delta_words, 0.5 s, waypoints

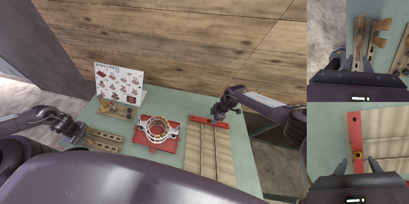R 418 699 355, 0 100 0, -25 0 -97, 66. L -402 654 199, 0 100 0, 26 0 97, 30. Base. Camera 785, 0 82 58, 100 0 0

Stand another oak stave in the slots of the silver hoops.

R right 0 tipaway 0 L down 21 away 1 tipaway 0 B500500500
